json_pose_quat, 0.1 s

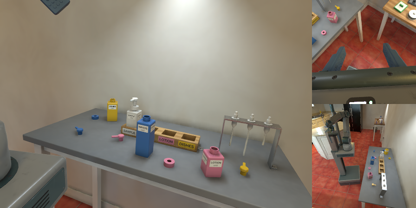R -22 -235 415, 30 -66 -69, -90 -44 4, 78. Base. Camera -173 -338 367, 96 7 -26, 9 -99 8
{"arm": {"position": [-0.022, -0.235, 0.415], "rotation": [0.221, 0.784, -0.480, 0.325], "gripper": 0.078}, "base": [0.000, 0.000, 0.000]}

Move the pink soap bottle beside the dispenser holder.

{"arm": {"position": [0.013, -0.261, 0.388], "rotation": [0.197, 0.812, -0.433, 0.339]}}
